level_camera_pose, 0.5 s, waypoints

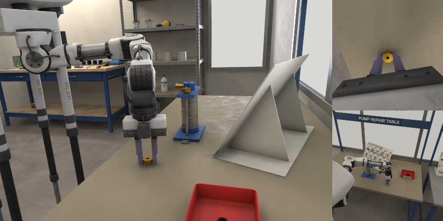R -65 305 619, 0 100 0, 100 0 -1, 28. Base. Camera 322, -1 26 96, 100 5 0
R484576405500600500600500499028 B500500500

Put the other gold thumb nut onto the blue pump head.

R486553408500600500578500562019
